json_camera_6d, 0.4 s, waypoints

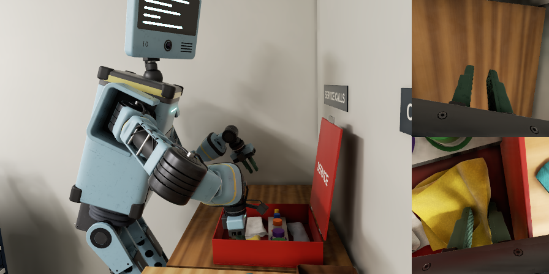R 112 343 975, 18 97 15, -18 18 -97, 22. L 228 156 1538, 55 81 20, 78 -41 -48, 20. Base. Camera 1285, -6 -99 -16
{"right": {"position": [0.112, 0.343, 0.975], "rotation": [0.966, -0.150, -0.212, -0.183, 0.182, -0.966], "gripper": 0.022}, "left": {"position": [0.228, 0.156, 1.538], "rotation": [0.311, -0.415, 0.855, 0.778, -0.406, -0.479], "gripper": 0.020}, "base": [0.000, 0.000, 0.000]}

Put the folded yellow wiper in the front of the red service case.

{"right": {"position": [0.094, 0.263, 0.961], "rotation": [0.966, -0.151, -0.211, -0.183, 0.183, -0.966], "gripper": 0.022}, "left": {"position": [0.228, 0.156, 1.538], "rotation": [0.311, -0.415, 0.855, 0.778, -0.406, -0.479], "gripper": 0.020}, "base": [0.000, 0.000, 0.000]}
